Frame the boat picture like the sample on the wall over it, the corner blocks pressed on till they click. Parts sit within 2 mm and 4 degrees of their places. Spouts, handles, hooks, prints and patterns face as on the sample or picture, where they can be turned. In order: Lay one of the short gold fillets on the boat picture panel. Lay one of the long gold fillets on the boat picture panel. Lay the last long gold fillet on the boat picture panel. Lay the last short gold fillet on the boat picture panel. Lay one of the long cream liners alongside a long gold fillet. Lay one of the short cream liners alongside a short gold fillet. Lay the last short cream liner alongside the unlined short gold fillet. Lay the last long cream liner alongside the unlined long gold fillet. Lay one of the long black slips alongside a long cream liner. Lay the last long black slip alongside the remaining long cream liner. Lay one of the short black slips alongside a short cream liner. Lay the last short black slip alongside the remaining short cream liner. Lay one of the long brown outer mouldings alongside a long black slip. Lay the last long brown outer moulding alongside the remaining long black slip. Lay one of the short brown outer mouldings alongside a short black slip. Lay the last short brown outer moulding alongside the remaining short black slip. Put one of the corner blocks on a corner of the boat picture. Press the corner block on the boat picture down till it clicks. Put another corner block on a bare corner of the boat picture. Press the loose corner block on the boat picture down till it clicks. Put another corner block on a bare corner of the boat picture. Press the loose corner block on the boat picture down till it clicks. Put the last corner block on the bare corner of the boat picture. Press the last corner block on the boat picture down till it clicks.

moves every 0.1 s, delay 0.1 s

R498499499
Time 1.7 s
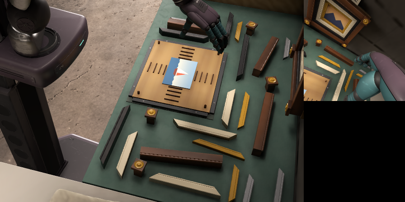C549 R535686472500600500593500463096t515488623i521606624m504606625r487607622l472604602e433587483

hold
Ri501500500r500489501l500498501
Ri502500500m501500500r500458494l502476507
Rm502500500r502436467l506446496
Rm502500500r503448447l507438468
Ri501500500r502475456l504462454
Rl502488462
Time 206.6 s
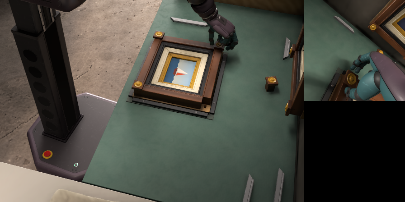C549 R562746537497600501596503473045t515516624i524576626m507576625r490541559l478540553e494620513

R493488502499500498500r500500504l500500503
R487492503r500500502l500500502
R481496505r500500502
R480499505e494499490
R483501505l501500501
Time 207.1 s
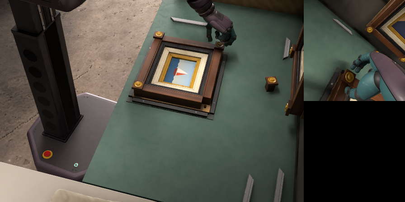C549 R559742538499600500596501473044t515517624i524577626m507576625r490541565l478539558e491617512

R487503503r500500501
R493506501
R496509500
R498510500
R498511500
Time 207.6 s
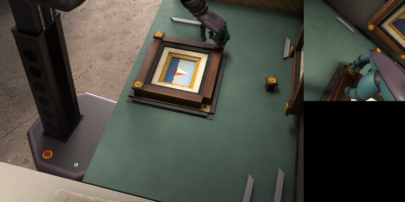C549 R555743539500600500596500473044t515517624i524576625m507576625r490541566l479539559e491619510

R497512500
hold
Rm500503501
Ri499502501
Rm500504502
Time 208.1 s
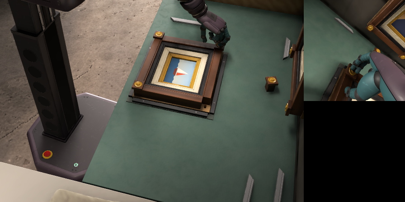C549 R555744539502600500596498473042t515517624i524575625m506574624r490541566l479539559e491620509

hold
R496505500i500503501m500505502
R496496500
R497490500m501505502
R500486499500501502500
R506485494501505501500i500499500m500501500
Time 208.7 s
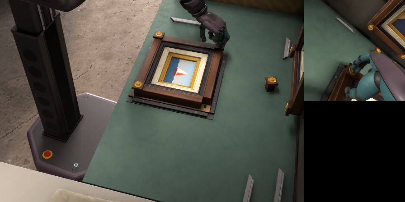C549 R555743539500600500596500473045t515517624i524578626m506578626r490541566l479539559e491619509

R513487486502511500500m500498499
R526491474504520499500t500499500i500500499e503501504
R539495462505529497500e508511502
R549498452506538496500i500501500e513521502
R557499445507544494500e517530502
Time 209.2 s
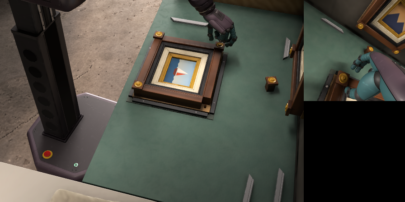C549 R564739531502600504588500452045t515517624i524577625m507577625r490541566l479539559e492618512

R560499442507547493500
R562499441506549492500
R560500443505547492500
R556502447504544492500
R546507455502538493500
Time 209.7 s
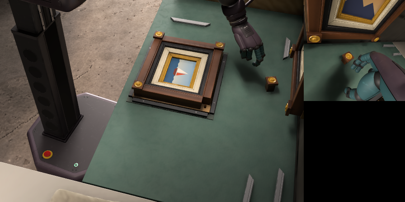C549 R587739510514599508546500411046t515516624i524578625m507577625r490541566l479539559e498631514

R535513465501530494500
R522518477500520496500
R511519487500511497500
R504515493
R500508497
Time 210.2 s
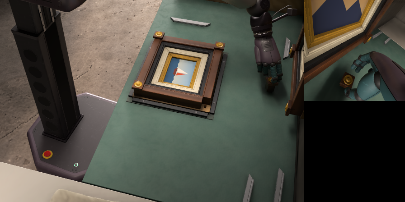C549 R603744497523597503508501400046t515516624i524578625m507577625r490541566l479539559e506655521

hold
hold
hold
R499505501499500500500
R499511501
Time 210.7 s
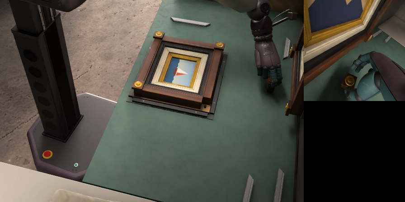C549 R603746496524597502508501400046t515516624i524578625m507577625r490541566l479539559e506656522

R499514502
R499512501
R499508500
Rt500505500i500495500m500495500
hold
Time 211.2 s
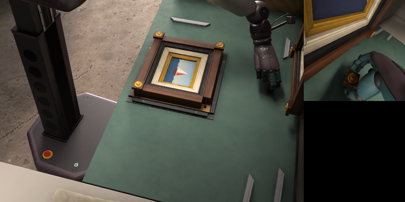C549 R603751497524597502508500400044t515517624i524577625m507576625r490541566l479539559e507661524

R498500500i500495500m500495500
Rt500504500i500495500m500495500
Rt500504500i500495500m500495500
Ri500495500m500495500
Ri500498499m500498499
